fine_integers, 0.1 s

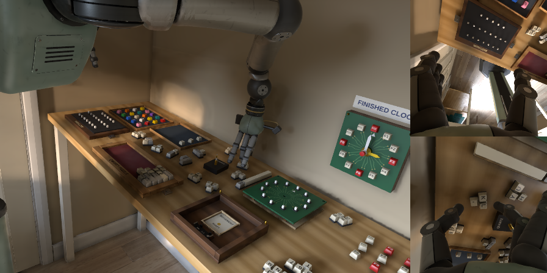R 598 -334 868, -3 -1 -100, -100 -5 4, 54, tips 0 -37 145, 23 102 129, 0 35 146, -23 101 131. L 476 320 1082, 0 0 -100, 0 -100 0, 126, tips 0 76 145, 23 -74 147, 0 -74 147, -23 -74 147. Base. Camera -318 -627 1317, 82 41 -39, 49 -86 12
59770,-33390,86845,22533,-21403,-238,5380,0,-3672,14490,2303,10232,12938,0,3478,14647,-2303,10072,13092,47611,32040,108195,31412,6,-37,12610,0,7574,14486,2303,-7409,14653,0,-7409,14653,-2303,-7409,14653,0,0,0

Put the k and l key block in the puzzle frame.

59804,-33381,86826,22516,-21421,-225,5368,0,-3578,14492,2303,10240,12989,0,3396,14650,-2303,10319,12852,47651,32036,108228,31417,2,-43,12610,0,7575,14485,2303,-7410,14652,0,-7410,14652,-2303,-7410,14652,12,6,1
